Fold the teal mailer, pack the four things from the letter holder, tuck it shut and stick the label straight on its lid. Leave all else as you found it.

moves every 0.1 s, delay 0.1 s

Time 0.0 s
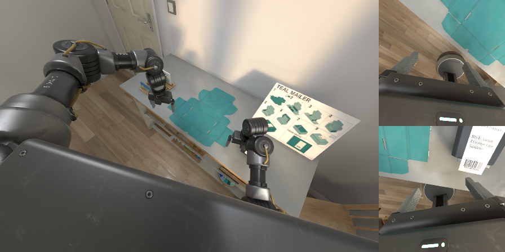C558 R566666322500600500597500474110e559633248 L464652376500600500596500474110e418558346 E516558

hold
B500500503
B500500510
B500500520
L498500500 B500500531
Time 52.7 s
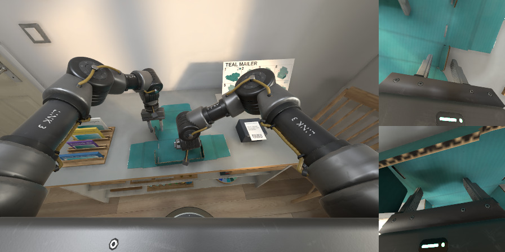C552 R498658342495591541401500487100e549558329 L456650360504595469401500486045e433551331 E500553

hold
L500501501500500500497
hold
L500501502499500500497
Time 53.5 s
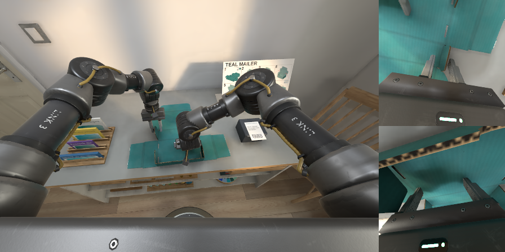C552 R498658342495591541401500487100e549558329 L456650359504595469401500486033e433551331 E500553

L500501502
L500501502499500500497
hold
L500502501500500500497
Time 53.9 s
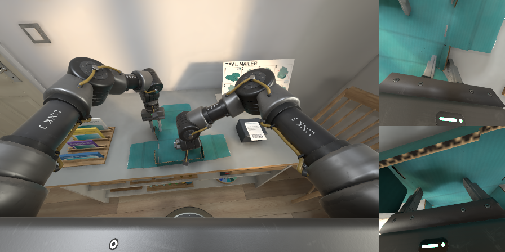C552 R498658342495591541401500487100e549558329 L456650360504595469401500486027e433551331 E500553

hold
L500501501500500500497
hold
L500501501500500500497
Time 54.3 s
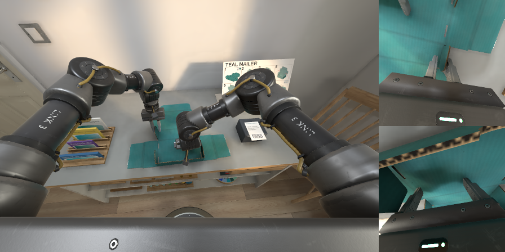C552 R498658342495591541401500487100e549558329 L456650359504595469401500486021e433551331 E500553

hold
L500501502500500500497
hold
L500501502499500500497
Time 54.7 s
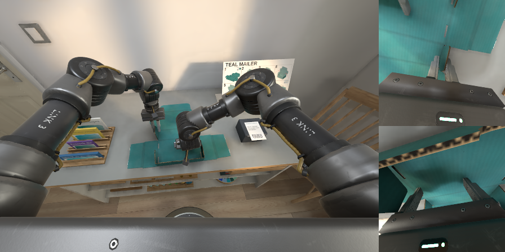C552 R498658342495591541401500487100e549558329 L456650359504595469401500486015e433551331 E500553

hold
L500501501500500500497
hold
L500501501500500500497
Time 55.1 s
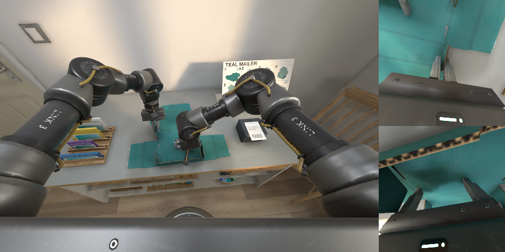C552 R498658342495591541401500487100e549558329 L456650359504595469401500486008e433551331 E500553

hold
hold
hold
L500500498503500500497
L501497496507500501500
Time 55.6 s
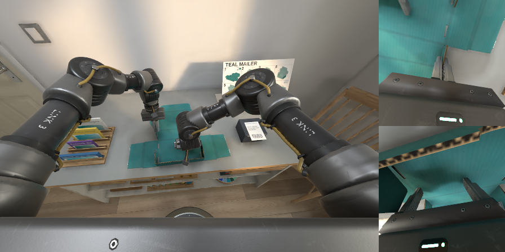C552 R498658342495591541401500487100e549558329 L456650359504595469401499486003e433551331 E500553

L501495491511501501500e463489498
L502493487513501502507e460490495
L503493482515501501500e462491493
L504494479516501501500
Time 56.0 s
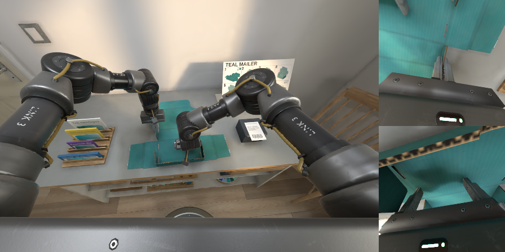C552 R498658342495591541401500487100e549558329 L457649358501598482401499486002e420547329 E500553

L505496477517501501500
L506500477519501502500
L506504477519502502507
L505509478518502502500
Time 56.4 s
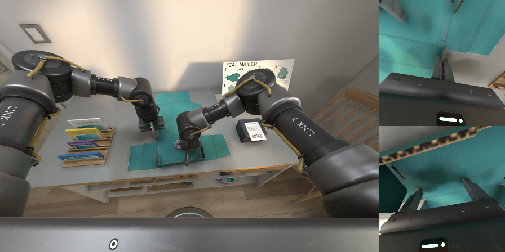C552 R498658342494591541401500486100e550558329 L457647350497599512401499485003e411545327 E500553

L505513479518502502500
L505516481517501501500
L505517484513501501500
L504517488509501500500
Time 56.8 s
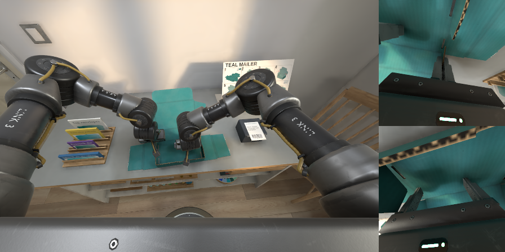C552 R498658342494591541401500486100e549558329 L458648343494593536401499485004e414550328 E500553

L503517492504502500500
L503515497
L502511500
hold
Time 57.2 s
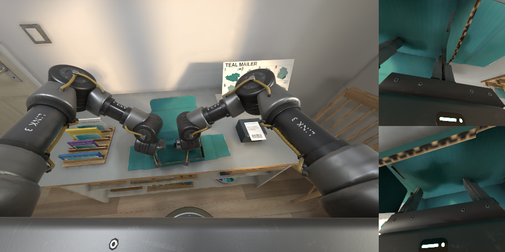C552 R498658342494591541401500486100e549558329 L459653339493588547401500486003e420556329 E500553

hold
hold
R502488496498501501460 L501505503499501500490
R503466491498501501460
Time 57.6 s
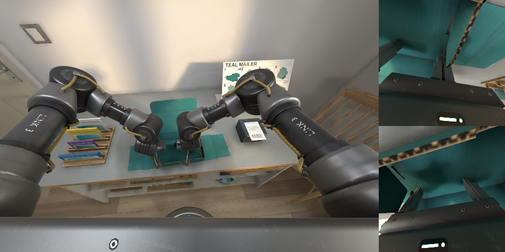C552 R498658342494591541401500486100e549558329 L459654338493588547401500486003e420556329 E500553

R504448488499501501460
R507447488499501500460
R519461494496500499470e520465503
R535477503493500499500e541476504
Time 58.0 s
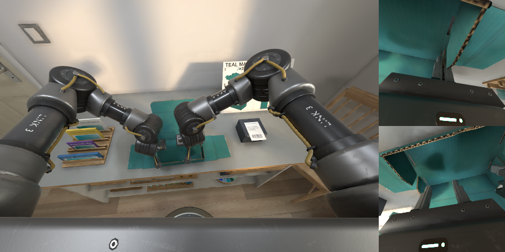C552 R500640336494592540401499487044e551546330 L460654339494588547401500487002e419556328 E500553

R549492509490499500500e560487503 L499502499498499500500e501497500
R556498511489499500500 L499501498
R558500512489499500500 L498501498499499499500
R557500512489499500500 L498501498500499497500
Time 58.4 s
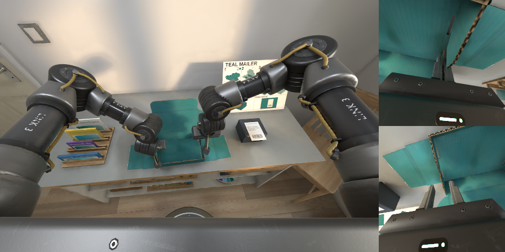C552 R519636339494596528401498486036e571539330 L459654338493588546401500486002e419555328 E500553

R555502511489499500500 L498501499501499495500
R554505512489499500500 L498501500501500495500
R554512512489499500500e543503486 L498501500501500495500
R552519513490499500500 L499501500501500496500
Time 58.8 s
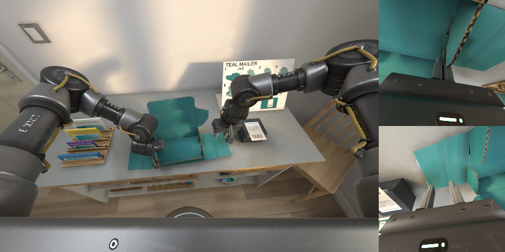C552 R539637344494599515401496485036e596539326 L459654338498588547401505486002e415556327 E500553

R550526513490499499500 L499501500
R544527513491499499500 L499501500500500498500
R529518509494500500500
R511508503
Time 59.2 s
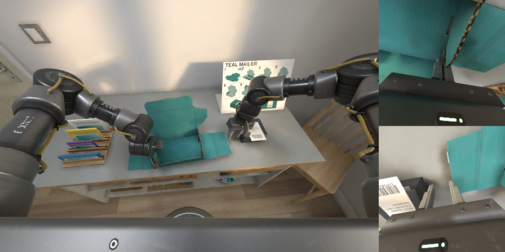C552 R558646349495600501401495484036e606544322 L458654338501588548401509486002e410556326 E500553

R501501500
hold
hold
hold
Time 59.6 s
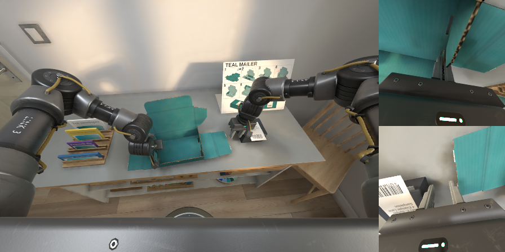C552 R561648350494600499401494485036e608545322 L459654338501588547401509486002e410556326 E500553

hold
R499499499
hold
hold
hold
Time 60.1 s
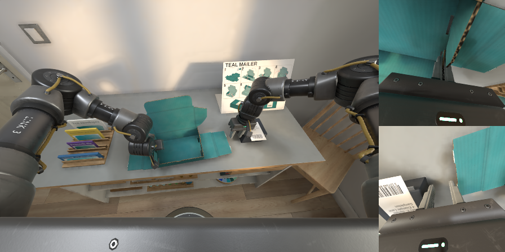C552 R561648350494600499401494485036e608545322 L458654338501588547401509486002e410556326 E500553

R498520499
R496536498500500501500
R492534497500500502500
R489514499500500504500
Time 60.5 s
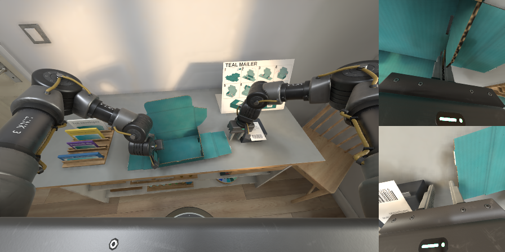C552 R561655349494600498401494485036e606550322 L458654338501588547401509486002e410556326 E500553

R487497498499500510500 L501501500500500502500
R489488498498500516500 L501501500500500503500
R489483498497500520500 L502501500499500505500
R486480498497500522500e528499484 L502501500499500505500
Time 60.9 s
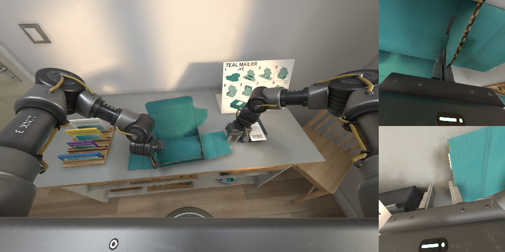C552 R557656348482598497403482485035e610553320 L459654338499588547401507486002e413556326 E500553

R482478498497500522500 L502501500499500505500
R479477498497500521500 L501501500499501504500
R475476497497500521500
R471476496497500521500
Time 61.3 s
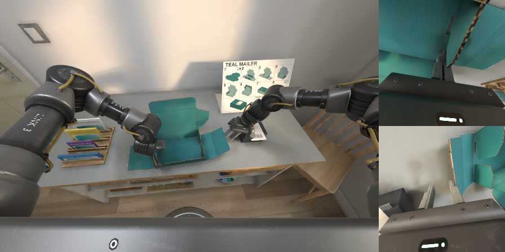C552 R550648347455589493412454486036e620553314 L459654338494588546401501485002e419555328 E500553

R464477496500500521500 L500503500500500501500
R459480496503499520500 L500505500
R456484497506499517500 L500507500
R459487499508499512500 L500508500
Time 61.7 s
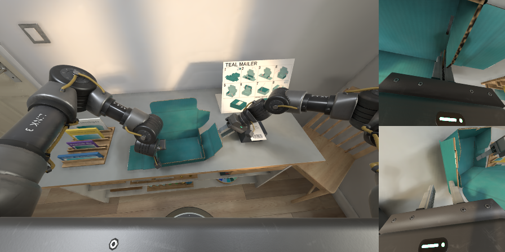C552 R539640346434575492426434487036e623558311 L459654338493588547401500485002e420556328 E500553

R472493500506500506500 L500508501
hold
R498500502 L500508501
hold
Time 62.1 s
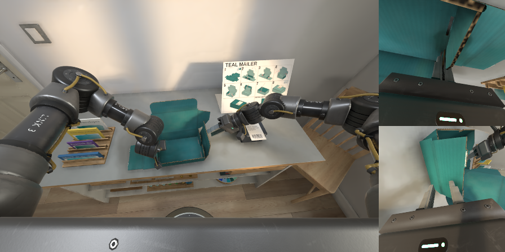C552 R525635345425566497436426480036e622562311 L459654338493587548401500485002e421556329 E500553

hold
hold
hold
R500502504
hold
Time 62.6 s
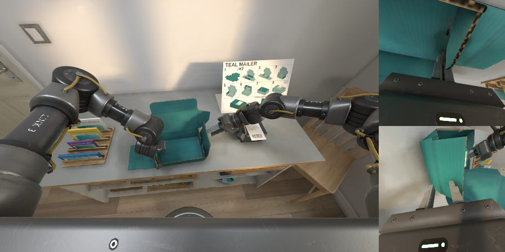C552 R525635346425566497436426480036e622562312 L459654338493587549401500485002e421556329 E500553

hold
R499501502
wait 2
R486504503506500499514
R474507504512501498500e488503508
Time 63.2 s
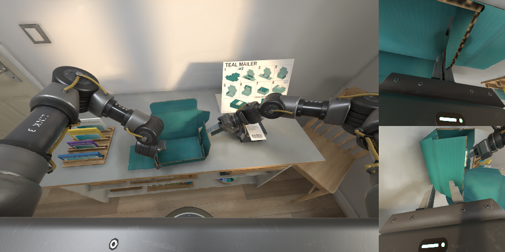C552 R525635346425566498436426480036e622562312 L459654338493587549401500485002e421556329 E500553

R469511504514502495500e481505512
R474513502512503491500
R481515496510504488500
R487517492508505487500
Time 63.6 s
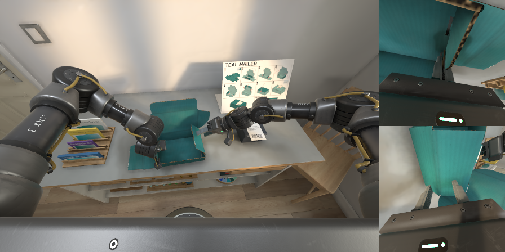C552 R515638347429570510431434470050e616564315 L459654338493587549401500485002e421556329 E500553

R492515493507505486500
R495512497507505485500
R496510500507506484500
R496511502507507484500
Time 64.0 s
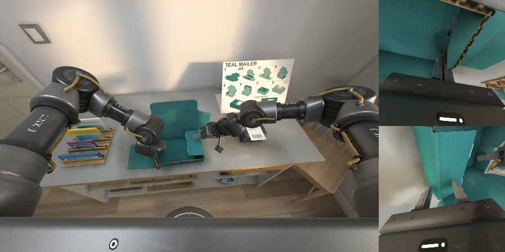C552 R512643345443579523419451468050e608563320 L459654338492587548401500485002e420556329 E500553

R497513503506507483500
R497515504507508482500
R498515505507508482500
R499515505508509483500
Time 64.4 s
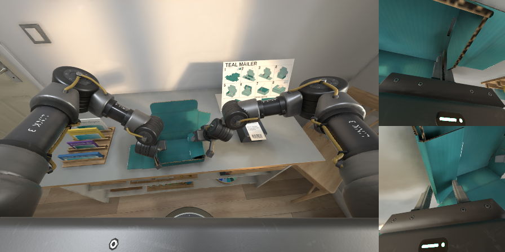C552 R510647345467587537407475474050e594561326 L459654338493587549401500485002e421556329 E500553

R500516505507509483500
R500517506507509483500
R501516505504506488500
Re477503500
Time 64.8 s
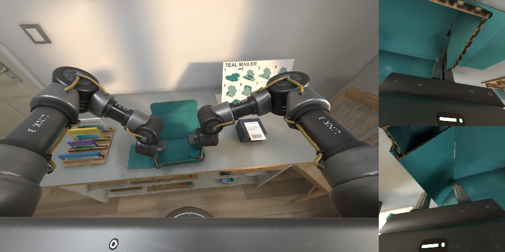C552 R510649346489586550401497484052e572560331 L459655339493587549401500485002e421557330 E500553

hold
hold
hold
L499508501496500500524
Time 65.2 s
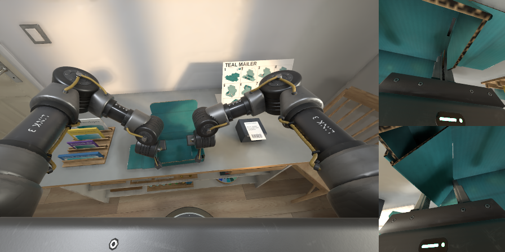C552 R509650346491586551401498485051e566559331 L459654339493587549401500485002e420557329 E500553

hold
hold
hold
L500502501
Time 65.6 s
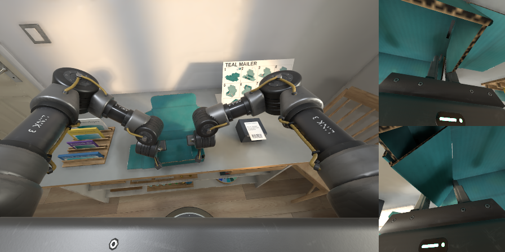C552 R509650346491586550401498484051e567559330 L459656338492588547401499485024e420557329 E500553

hold
hold
R502505502 L501496497501501500500
R501502502 L502492491503501500500
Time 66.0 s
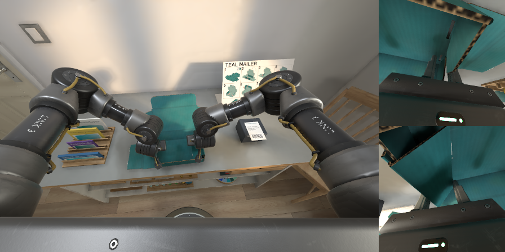C552 R510651346491586550401499484051e567560330 L459656338493588546401499485026e420557329 E500553

R501501502 L503492487503501500500
R501501501 L503495487
L501498491
L500500495
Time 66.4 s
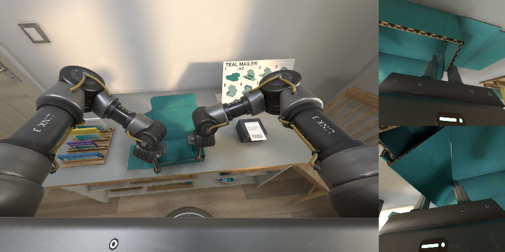C552 R510650346491586549401499485051e566559330 L460653333493587549401500486026e425556329 E500553

hold
L500501500
hold
L500500500501500500494
R500501500500500499500
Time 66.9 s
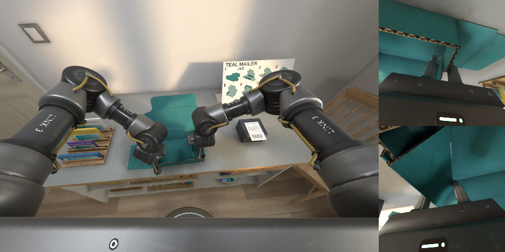C552 R510651346492587549401499485051e566559330 L460653332493587549401500486026e426557329 E500553

hold
L500501500500500500494
hold
L500500500500500500495
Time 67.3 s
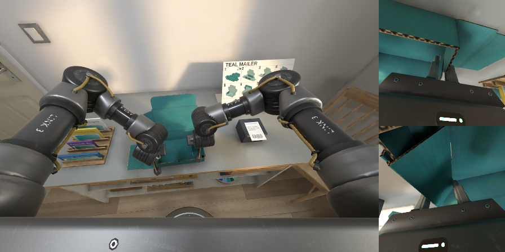C552 R510651346492587549401500485051e566559330 L460653332493587549401500486015e426557329 E500553

hold
L500500500500500500497
hold
L500500500500500500497
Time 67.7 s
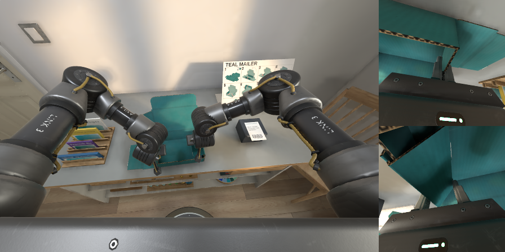C552 R510651346492587549401500485051e566559330 L460653332493587549401500486003e426557329 E500553

hold
hold
L500502501500500500504
L500506502
L500511503500499500500
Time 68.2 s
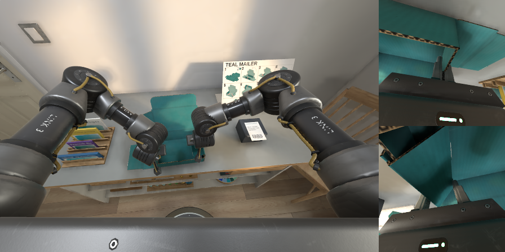C552 R510651346492587549401500485051e566559330 L460653332493587549401500486002e426557329 E500553

L499516504
L498519504
L499518504
L499515503
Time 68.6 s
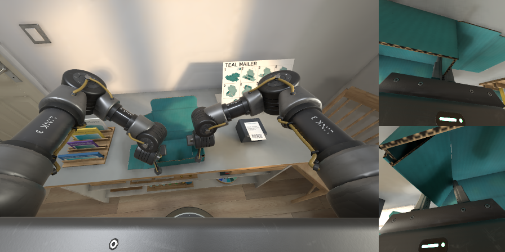C552 R510651346492587550401500485050e565559330 L460656333493587549401500486003e424559329 E500553

hold
hold
L499509502
L499507502
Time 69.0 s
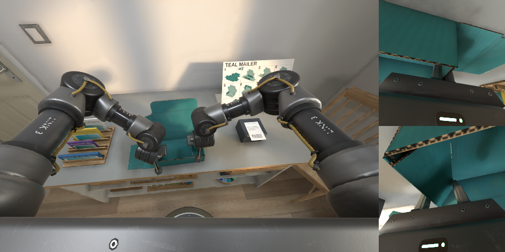C552 R510651346492586550401500485050e565559330 L460657333493587548401500486003e423560329 E500553

hold
hold
R506506502500501500490 L499508502502499501490
R512510502500501500490 L500509501
